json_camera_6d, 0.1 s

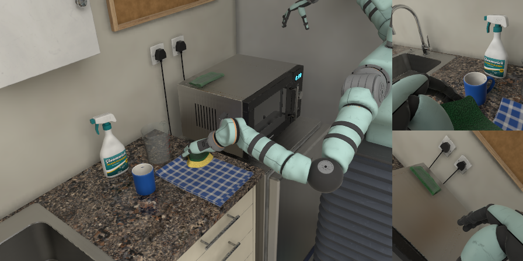R 398 -420 1474, 8 87 49, -77 -26 59, 81, tips 13 -10 103, 18 89 104, 3 90 105. L -1 79 1244, -10 40 91, 96 -19 19, 61, tips 12 2 104, 18 -70 105, 4 -74 105. Camera 871, -7 -87 -49
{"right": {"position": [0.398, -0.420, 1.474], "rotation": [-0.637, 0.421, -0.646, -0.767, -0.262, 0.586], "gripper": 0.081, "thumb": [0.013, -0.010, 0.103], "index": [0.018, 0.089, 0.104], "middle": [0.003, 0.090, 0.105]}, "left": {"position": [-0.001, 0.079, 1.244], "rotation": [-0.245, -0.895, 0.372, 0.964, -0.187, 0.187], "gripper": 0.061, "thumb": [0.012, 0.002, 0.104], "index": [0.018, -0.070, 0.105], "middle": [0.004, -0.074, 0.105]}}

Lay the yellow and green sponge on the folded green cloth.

{"right": {"position": [0.398, -0.420, 1.474], "rotation": [-0.637, 0.420, -0.646, -0.767, -0.263, 0.585], "gripper": 0.081, "thumb": [0.013, -0.010, 0.103], "index": [0.018, 0.089, 0.104], "middle": [0.003, 0.090, 0.105]}, "left": {"position": [0.002, 0.031, 1.262], "rotation": [-0.259, -0.892, 0.370, 0.960, -0.196, 0.201], "gripper": 0.045, "thumb": [0.012, -0.003, 0.104], "index": [0.018, -0.069, 0.105], "middle": [0.004, -0.071, 0.105]}}
